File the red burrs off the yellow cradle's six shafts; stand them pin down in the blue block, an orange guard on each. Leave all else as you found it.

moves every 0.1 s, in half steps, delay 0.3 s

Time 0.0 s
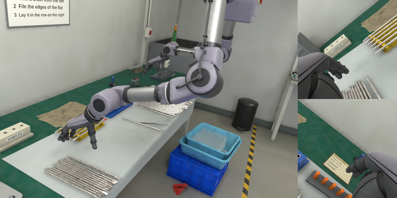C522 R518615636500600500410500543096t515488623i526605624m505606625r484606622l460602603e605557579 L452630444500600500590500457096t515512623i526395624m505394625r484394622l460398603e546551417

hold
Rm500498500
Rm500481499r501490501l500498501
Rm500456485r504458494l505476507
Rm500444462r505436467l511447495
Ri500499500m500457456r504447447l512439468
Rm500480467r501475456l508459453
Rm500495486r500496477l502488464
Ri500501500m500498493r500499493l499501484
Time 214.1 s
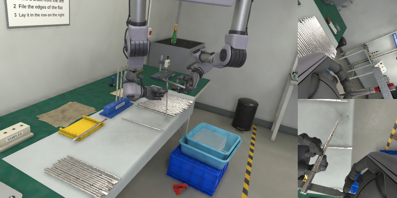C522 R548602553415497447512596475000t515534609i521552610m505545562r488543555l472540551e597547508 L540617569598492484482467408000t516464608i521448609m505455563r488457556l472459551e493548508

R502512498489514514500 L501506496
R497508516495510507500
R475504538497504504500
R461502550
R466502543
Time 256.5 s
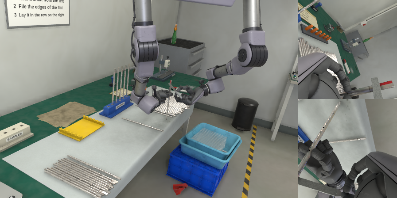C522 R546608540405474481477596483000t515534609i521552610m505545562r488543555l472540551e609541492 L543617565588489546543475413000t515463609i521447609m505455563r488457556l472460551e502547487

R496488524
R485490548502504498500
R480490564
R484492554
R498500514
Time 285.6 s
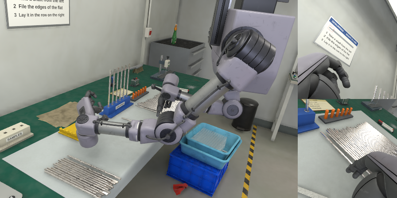C522 R530645560485598487513515598096t515488623i526605624m505605625r489540566l473538560e610609515 L454613503530509595571564471009t515471608i522437609m505457574r489460566l473462559e529600431

R459498572504470499500t500510501i499490500m500489500
R453496579507466497500t500511500i499490500m500489500
R456494577507464497500t500511500i499490500m500489500
R458494574507464497500t499511500i499489500m500489500
R458492574508466499500t499511500i499489500m500489500
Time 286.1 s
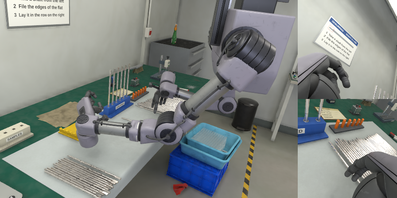C522 R523645572488598487495512599081t515497624i525593626m505594625r489540566l473538560e610610532 L454613503530509595571564471009t515471608i522437609m505457574r489460566l473462559e529600431

R459494572508466499500t500511500i499490500m500489500
R457494569506464499500t500511500i499490500m500488500
R459496568506464499500t500510500i499489500m500489500
R461496568506464499500t500510500i499494500m500495500
R463496569506466499500t500505500
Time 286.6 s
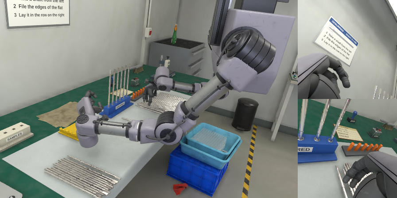C522 R512644591494599491464507593048t515514624i523577626m505577625r489540566l473538560e607603562 L454613504530509595571564471009t515471608i522437609m505457574r489460566l473462559e529600431

R463496571506466499500t500504499i500496499m500497499l500500499
R462496572506466501500t500499500i500498500m500498500l500499500
R462494574506464501500t500502500l500499500
R462494574506464499500t500506499i500497499m500498499l500500499
R462494574506466499500t500501500i500501500m500499500l500501500
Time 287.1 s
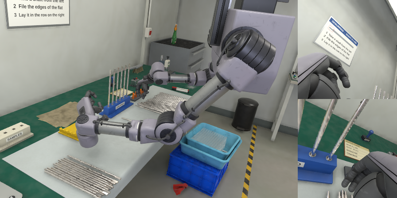C522 R502643610498600494436503577028t515524624i522568625m505568625r489540566l473538559e602592582 L454613504530509595571564471009t515471608i522437609m505457574r489460566l473462559e529600431

R466498563504472499500t500501500i500501500m500500501
R473500550504476499500m500501501
R480500531504482501500
R488500520504488501500
hold
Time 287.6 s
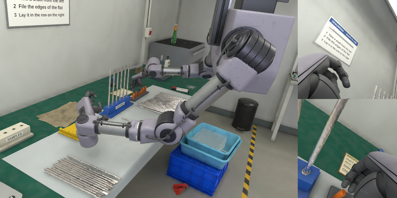C522 R493642628500600498417501555026t515526624i522567625m505567626r489540566l473538559e592585591 L454613504530509595571564472009t515471608i522437609m505457574r489460566l473462559e529600431

R500502502
R500502500500500500500
hold
hold
R499510496
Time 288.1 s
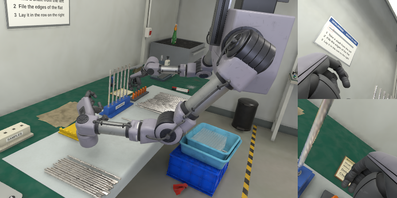C522 R491642632500600500413500549026t515526624i522567625m505567626r489540566l473538559e589585592 L454613504530509595571564471009t515471608i522437609m505457574r489460566l473462559e529600431

R496522491
R496532489
R497532493
R500528498
R500518500
hold
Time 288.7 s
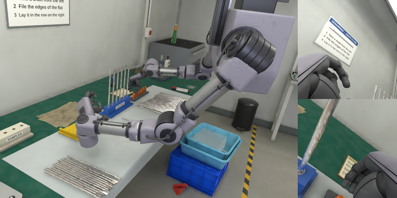C522 R490647630500600500413500549026t515526624i522567625m505567626r489540566l473538559e586589588 L454613503530509595571564471009t515471608i522437609m505457574r489460566l473462559e529600431

R500502500
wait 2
Rt500503500i500496500m500496500
Rt500504500i500495500m500495500
Rt500504500i499495500m500494500
Rt500504500i499494500m500494500
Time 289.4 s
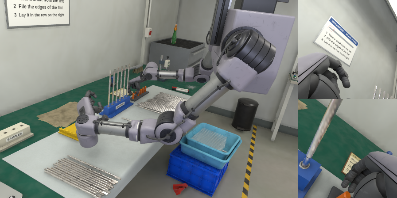C522 R490650630500600500413500549026t515526624i522567625m505567626r489540566l473538559e586590586 L454613503530509595571564471009t515471608i522437609m505457574r489460566l473462559e529600431

Rt500503500i499495500m500494500
Rt500503501i499494500m500494500
Rt500504501i499494500m500494500
Rt500505500i499494500m500494500
Rt500503499i500496499m500498499
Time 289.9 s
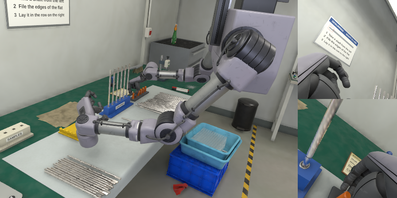C522 R490650630500600500413500549013t515532624i522560626m505559626r489540566l473538559e586590586 L454613503530509595571564471009t515471608i522437609m505457574r489460566l473462559e529600431

Rt501509497i500496498m500496498l500500499
Rt501516495i500494497m500494496r500500497l500500497
Rt502521493i499492497m500492496
R500492500t502519493r500500497
R500478500i499490496m500491495r500500497l500500498
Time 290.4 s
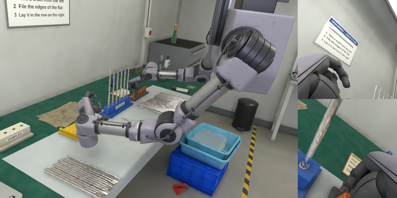C522 R490650630500600500413500549007t515533625i521555626m505555626r489540566l473538559e586590586 L454613503530509595571564471009t515471608i522437609m505457574r489460566l473462559e529600431

R500456500500502500500l500500498
R502436502502506502500t501517494r500500497l500500498
R498418500503512507500r500501497l500500498
R491404492508518510500
R484396487514518511500m500491496r500501498l500501498
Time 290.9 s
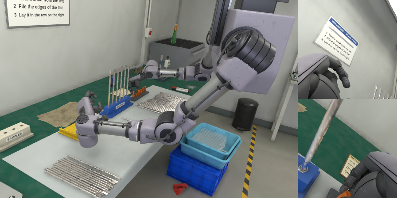C522 R490646630500600500413500549005t515535624i521555626m505555625r489540561l473538555e587588589 L454613503530509595571564471009t515471608i522437609m505457574r489460566l473462559e529600431

R476392487519516509500
R475390491523516508500r500501498l500501498
R477392492525516509500
R483394491525518509500
R488390490525520511500r500501499l500501499
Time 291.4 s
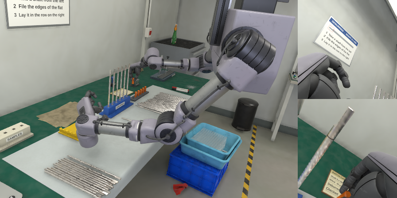C522 R487621629493599511421488560005t515535624i521555625m505555626r488541558l473539553e592578597 L454613503530509595571564471009t515471608i522437609m505457574r489460566l473462559e529600431

R495390483524518514500
R503396472521516516500
R509416451513510519500
R509452428502498521500
R508486422494488519500
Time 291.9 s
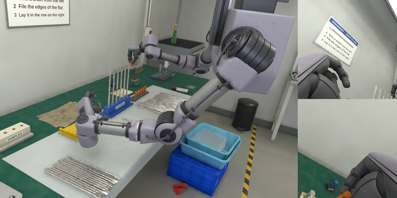C522 R483592627487593533434467567005t515535624i521555625m505555626r488543556l472540551e584580596 L454613503530509595571564471009t515471608i522437609m505457574r489460566l473462559e529600431

R506512434491486515500
R502524458492488509500
R498526479
R499518494
hold
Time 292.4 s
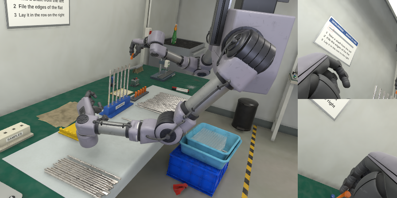C522 R484581611471589535439454565005t515535624i521555625m505555626r488543555l472540551e587583593 L454613503530509595571564471009t515471608i522437609m505457574r489460566l473462559e529600431

hold
hold
hold
R497510495504500501500
R493516493506502501500
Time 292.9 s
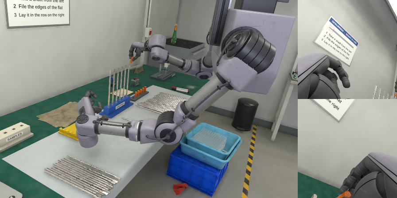C522 R484584608468589533438455564005t515535624i521555625m505555626r488543555l472540551e589586590 L454613504530509595571564471009t515471608i522437609m505457574r489460566l473462559e529600431

R491516494506502501500
R489508502502500498500
R490502510493500493500
R490500512484500485500
R490500510478500478500
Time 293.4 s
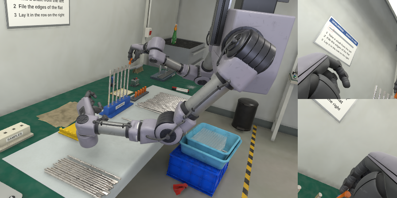C522 R482587607468588536439452563005t515535624i521555625m505555626r488543555l472540551e586593584 L454613503530509595571564471009t515471608i522437609m505457574r489460566l473462559e529600431

R490502510474500475500
R490506510474500475500
R492508509476500477500
R495508505483500483500
R497504504490500488500
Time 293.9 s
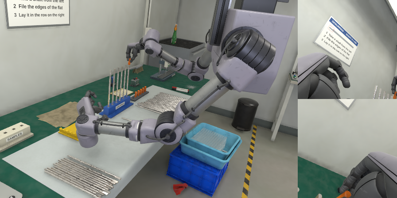C522 R480588610483597520433474569005t515535624i521555625m505555626r488543555l472540551e578589587 L454613504530509595571564471009t515471608i522437609m505457574r489460566l473462559e529600431

R498502500
hold
hold
hold
R499506504492500497500
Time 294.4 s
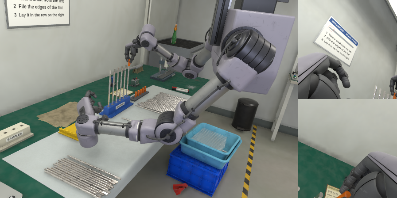C522 R480589610495599509431490571005t515535624i521555625m505555626r488543555l472540551e570586588 L454613504530509595571564471009t515471608i522437609m505457574r489460566l473462559e529600431

R497510506487500496500
R499516508487500496500
R499524504491500496500
R500526500
R500518500
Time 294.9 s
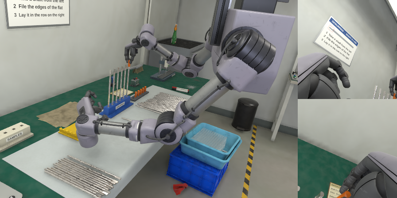C522 R479590611497600503431496572005t515535624i521555625m505555626r488543555l472540551e570585590 L454613504530509595571564471009t515471608i522437609m505457574r489460566l473462559e529600431

R500510500
hold
hold
hold
R500502500500502500500t501509498i500495499m500495498
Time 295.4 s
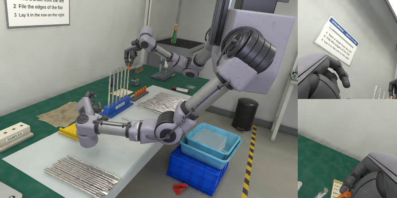C522 R480595611498600500430499572005t515535624i521555625m505555626r488543555l472540551e571585590 L454613504530509595571564471009t515471608i522437609m505457574r489460566l473462559e529600431

R500502500500504500500t500501500i500499500m500499500
R500502500500506500500t500499500i500501500m500501500
R500500500500506500500
R502492500t500500499i500501499m500501499
R502482500500498500500t500500499i500501500m500502500
R501464508498494500500t500496500i501506500m500506500r500500501
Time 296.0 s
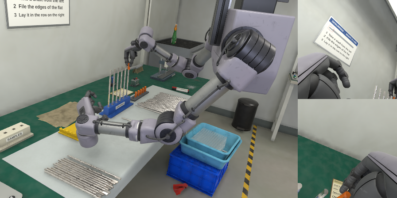C522 R479595611498600500433498574008t515533625i521556626m505556626r488543555l472540551e570586588 L454613504530509595571564471009t515471608i522437609m505457574r489460566l473462559e529600431

R502460523498492498500t500491500i501511500m500512500r500498505l500499504
R508492546499492494500i501511499m500511499r500497506
R515536562499492492500t500496500i501506500m500506500r500497507l500499504
R520574560499490492500t500501500m500501500r500499506l500499505
R520594548501488494500
